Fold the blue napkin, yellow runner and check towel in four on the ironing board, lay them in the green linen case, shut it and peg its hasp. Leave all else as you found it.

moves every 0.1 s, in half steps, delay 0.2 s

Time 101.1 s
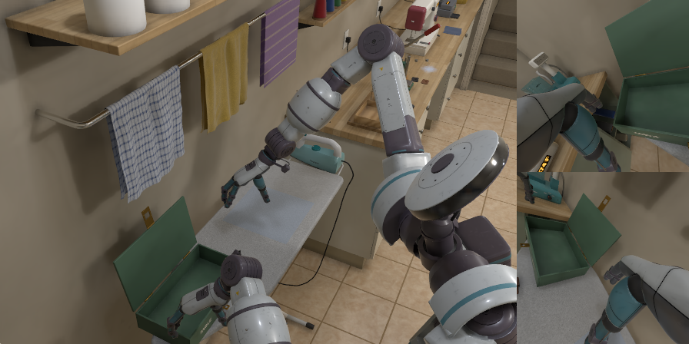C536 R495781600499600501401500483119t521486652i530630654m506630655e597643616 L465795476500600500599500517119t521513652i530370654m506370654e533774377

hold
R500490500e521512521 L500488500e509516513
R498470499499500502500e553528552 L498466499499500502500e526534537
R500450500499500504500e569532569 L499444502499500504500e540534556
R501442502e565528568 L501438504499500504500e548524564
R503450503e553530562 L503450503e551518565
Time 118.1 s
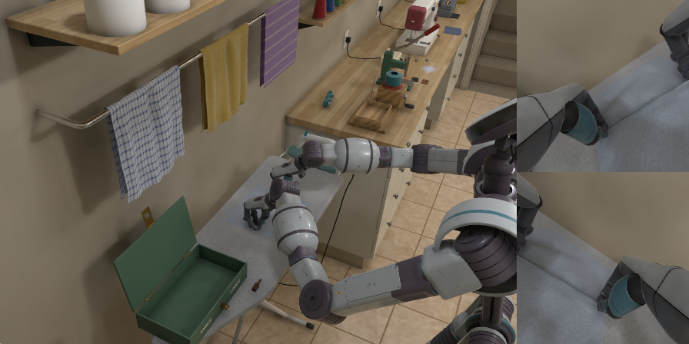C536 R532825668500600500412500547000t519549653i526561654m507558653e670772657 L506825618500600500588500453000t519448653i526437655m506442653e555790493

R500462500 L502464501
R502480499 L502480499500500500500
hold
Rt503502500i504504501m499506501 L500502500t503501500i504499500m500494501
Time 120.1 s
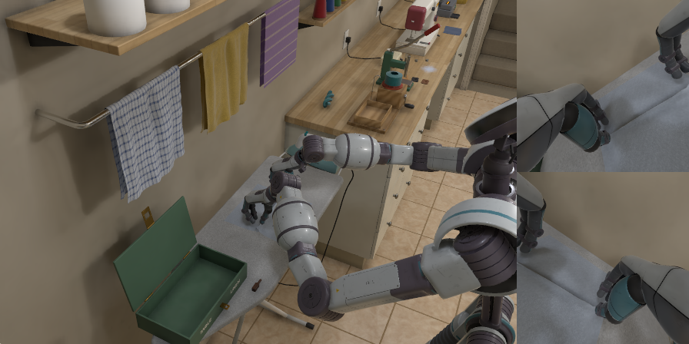C536 R531818667500600500412500547018t521538653i530577655m506576654e670771658 L507818618500600500588500453018t521462653i530423656m506425655e554788494

R495500488 L506502508
R497500489i499500500 L506502508
R497502489 L508502509
R497506491 L507504511
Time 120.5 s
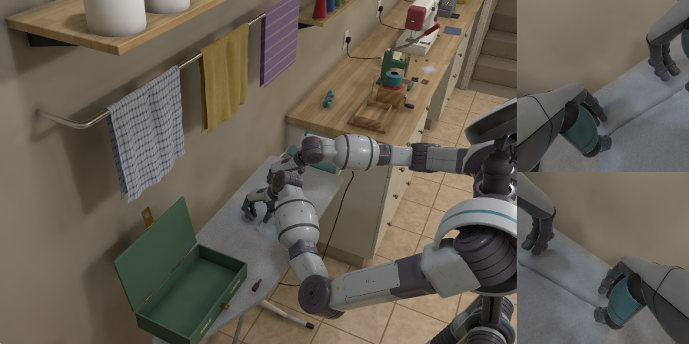C536 R530818665500600500412500547030t521533653i530583655m506583655e669771657 L509818620500600500588500453030t521467653i530416655m506416654e554788496

R496510493 L504510507
R499518496 L503516505
R499522498 L502522501
R501524498 L500522500
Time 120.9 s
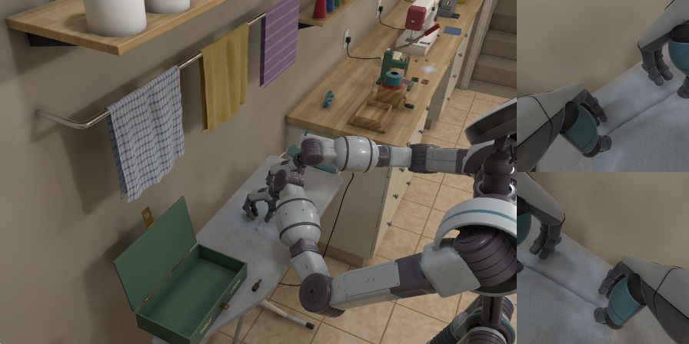C536 R530819663500600500412500547030t521533653i529583655m506583655e668772656 L510819622500600500588500453031t521468653i530417655m506416654e555788498

R500518500 L501520498e499500496
R499512502 L500514500
hold
hold
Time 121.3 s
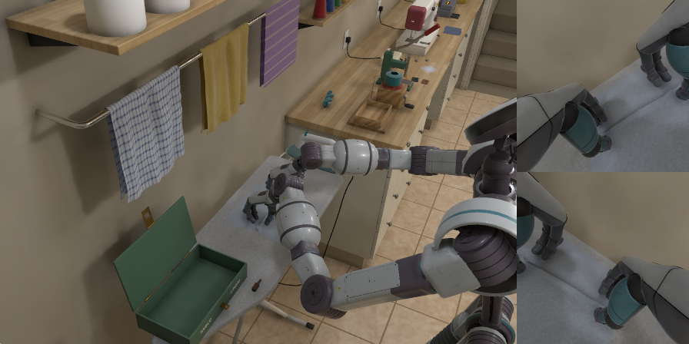C536 R530823662500600500412500547030t521533653i529583655m506583655e668774655 L510823623500600500588500453031t521468653i530417655m506416654e556789497

hold
hold
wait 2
R500500500
hold
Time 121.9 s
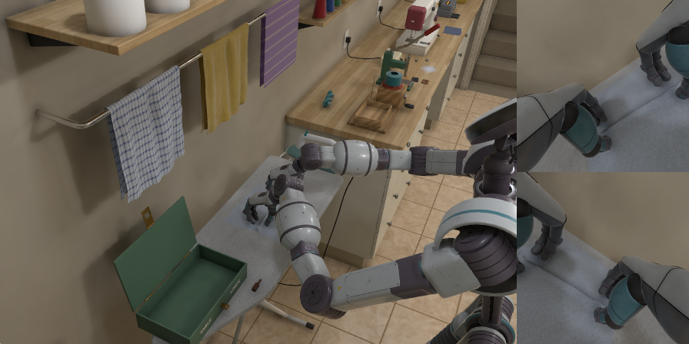C536 R529824663500600500412500547030t521533653i529583655m506583655e668774655 L510824623500600500588500453031t521468653i530417655m506416654e556789497

hold
L500502500
R500502500 L500504500
R500504500 L500504500
R500506500 L500504500
Rt500503501i500495500m500496500 L500504500t500496500i500504500m500503500
Rt500504501i500494500m500495500 Lt500495500i500506500m500505500
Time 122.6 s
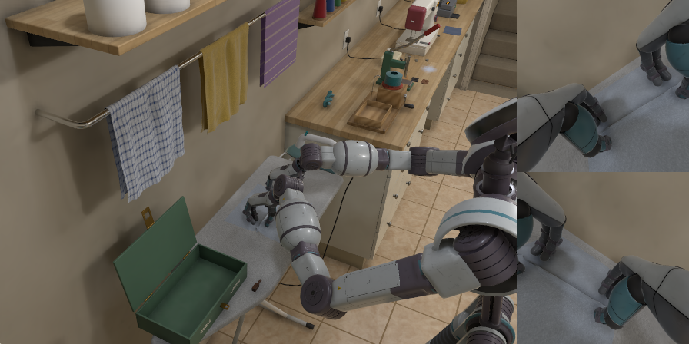C536 R529825663500600500412500547030t521533653i529583655m506583655e668774655 L510825623500600500588500453031t521468653i530417655m506416654e556789497

Rt500505500i500494500m500494500 Lt500495500i500506500
Rt500506500i500494500m500494500 Lt500496500i500506500m500505500
Rt500506500i500494500m500494500 Lt500496500i500506500m500505500
Rt500505500i500493500m500494500 Lt500496500i500507499m500505500
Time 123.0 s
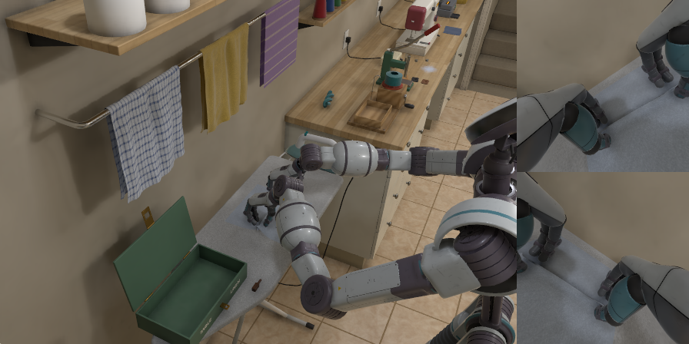C536 R529825663500600500412500547020t522537654i529577655m506577655e668774655 L510825623500600501588500453021t521463653i530422655m506421654e556789497

Rt500506500i500493500m500494500 L500504500t500496500i500507499m500505500
Rt500506500i500493500m500494500 L500504500t500496500i500507499m500505500
R500502500t500506500i500493500m500494500 L500504500t500496500i500505500m500505500
Rt500506500i500493499m500494500 Lt500495500i500504500m500505500
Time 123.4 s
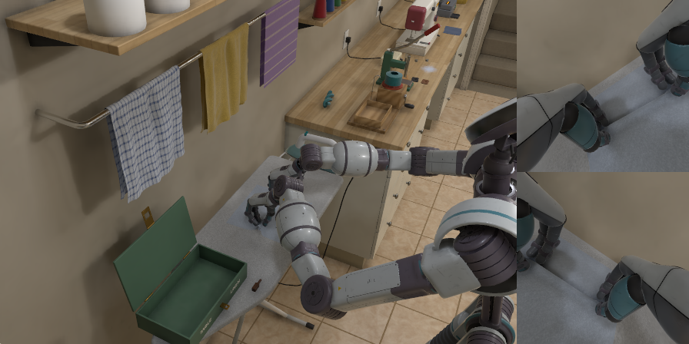C536 R530825662500600500412500547005t522544654i529569655m506570655e668774655 L510825623500600501588500453010t521459653i530429654m506427654e556789497

R498506501t500506500m500494500 Lt500495500i500504500m500505500
R498506501t500507499 Lt500494500i500505500m500505500
Rt500508498i500494498m500498499 Lt500493500i500505500m500505500
Rt501517494i500489496m500495497 Lt500493499i500504499m500505500
